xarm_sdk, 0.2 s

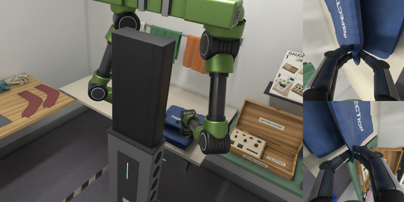R 334 -124 938, 79 -4 -61, 60 -13 79, 2, tips 0 -13 145, 12 6 147, -12 6 148. L 343 95 937, 79 -4 -62, -59 25 -77, 3, tips 0 16 145, 12 -4 147, -12 -4 147. Base. Camera -799 -433 1854, 74 41 -53, 52 -85 8
right.set_servo_cartesian([334.2, -123.6, 938.1, 128.0, -4.5, 83.4])
right.set_gripper_position(10)
right.move_thumb(0.0, -12.9, 145.5)
right.move_index(11.5, 5.8, 147.3)
right.move_middle(-11.5, 5.6, 148.2)
left.set_servo_cartesian([343.4, 95.2, 936.8, -128.7, 9.7, -100.7])
left.set_gripper_position(20)
left.move_thumb(0.0, 16.0, 145.2)
left.move_index(11.5, -4.2, 146.9)
left.move_middle(-11.5, -4.1, 146.7)
base.move(0.0, 0.0, 0.0)

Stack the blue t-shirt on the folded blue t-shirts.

right.set_servo_cartesian([321.1, -125.7, 924.7, 129.0, -4.7, 82.8])
right.set_gripper_position(0)
right.move_thumb(0.0, 8.0, 135.6)
right.move_index(11.5, -10.9, 139.0)
right.move_middle(-11.5, -12.7, 139.0)
left.set_servo_cartesian([331.9, 94.7, 924.4, -129.7, 9.4, -100.9])
left.set_gripper_position(0)
left.move_thumb(0.0, -5.1, 135.6)
left.move_index(11.5, 11.8, 139.0)
left.move_middle(-11.5, 11.9, 139.0)
